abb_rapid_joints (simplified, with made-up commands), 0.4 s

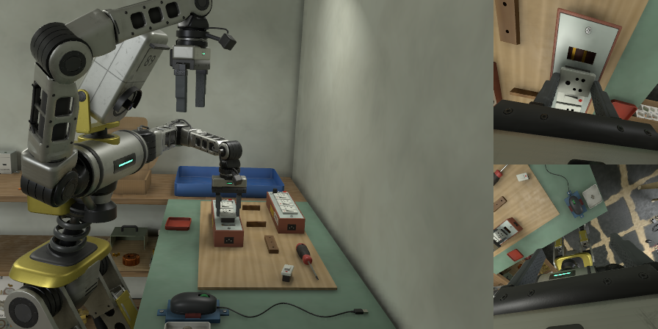R joints 162 20 -119 78 -27 109 -129, 323 -110 1291, 0 0 -100, 0 -100 0, 110. L joints 92 93 -96 130 -92 88 146, 295 363 895, 0 0 -100, -95 -32 0, 53. Torso joints 366. Base. Camera 660 -1086 1390, -20 95 -22, 97 22 5
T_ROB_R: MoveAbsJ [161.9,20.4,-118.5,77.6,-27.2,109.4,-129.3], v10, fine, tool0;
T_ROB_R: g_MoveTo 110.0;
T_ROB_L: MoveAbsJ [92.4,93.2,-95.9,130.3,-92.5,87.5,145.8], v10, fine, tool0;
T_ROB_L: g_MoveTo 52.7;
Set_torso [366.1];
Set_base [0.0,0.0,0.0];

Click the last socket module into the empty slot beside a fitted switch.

T_ROB_R: MoveAbsJ [161.9,20.4,-118.5,77.5,-27.2,109.4,-129.4], v10, fine, tool0;
T_ROB_L: MoveAbsJ [89.7,92.8,-97.8,129.8,-95.3,83.9,146.0], v50, fine, tool0;
T_ROB_L: g_MoveTo 42.7;
